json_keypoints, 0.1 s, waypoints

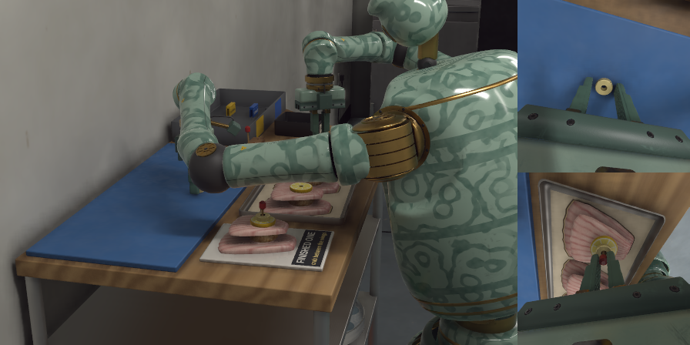R 467 -145 86, -5 4 -100, -67 -74 0, 12. L 617 143 27, 0 0 -100, -31 95 0, 36. Base. Camera -384 1405 601, 52 -79 -32, -84 -55 -1
{"right": {"points": [472.4, -150.4, 205.5, 477.7, -133.5, 85.7, 456.0, -157.3, 85.7]}, "left": {"points": [616.8, 143.3, 146.8, 608.4, 170.0, 26.7, 625.7, 116.5, 26.8]}, "base": [0.0, 0.0, 0.000]}

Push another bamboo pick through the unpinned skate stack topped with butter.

{"right": {"points": [472.3, -150.4, 206.5, 476.7, -134.6, 86.8, 456.9, -156.3, 86.8]}, "left": {"points": [616.5, 143.0, 146.8, 608.5, 170.1, 26.9, 625.8, 116.7, 26.8]}, "base": [0.0, 0.3, -0.001]}
